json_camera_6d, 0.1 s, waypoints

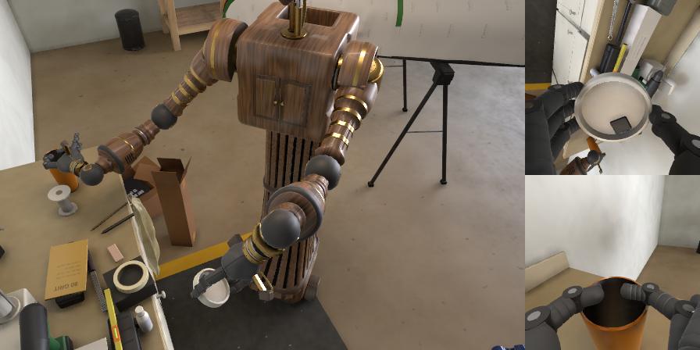R -773 -82 1450, -81 -35 48, 59 -57 58, 17, tips 0 -18 128, 23 101 130, 0 16 130, -23 97 134. L -107 247 869, -61 62 50, -62 2 -78, 79, tips 0 49 145, 23 -40 146, 0 -47 146, -23 -42 147. Camera 1165, 1 -71 -70
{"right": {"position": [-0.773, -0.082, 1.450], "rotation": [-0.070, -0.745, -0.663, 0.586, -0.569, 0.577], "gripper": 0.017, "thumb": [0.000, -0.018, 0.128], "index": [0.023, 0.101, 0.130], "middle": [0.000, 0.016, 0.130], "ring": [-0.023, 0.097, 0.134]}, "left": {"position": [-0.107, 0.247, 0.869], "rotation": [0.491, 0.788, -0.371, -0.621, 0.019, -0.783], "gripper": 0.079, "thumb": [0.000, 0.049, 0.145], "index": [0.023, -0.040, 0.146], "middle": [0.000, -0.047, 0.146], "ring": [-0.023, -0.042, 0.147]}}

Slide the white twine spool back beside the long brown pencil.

{"right": {"position": [-0.750, -0.073, 1.429], "rotation": [-0.072, -0.745, -0.664, 0.587, -0.570, 0.575], "gripper": 0.018, "thumb": [0.000, -0.018, 0.128], "index": [0.023, 0.102, 0.129], "middle": [0.000, 0.016, 0.130], "ring": [-0.023, 0.099, 0.132]}, "left": {"position": [-0.107, 0.247, 0.868], "rotation": [0.489, 0.793, -0.363, -0.617, 0.021, -0.787], "gripper": 0.064, "thumb": [0.000, -0.003, 0.129], "index": [0.023, -0.011, 0.139], "middle": [0.000, -0.017, 0.143], "ring": [-0.023, -0.012, 0.140]}}
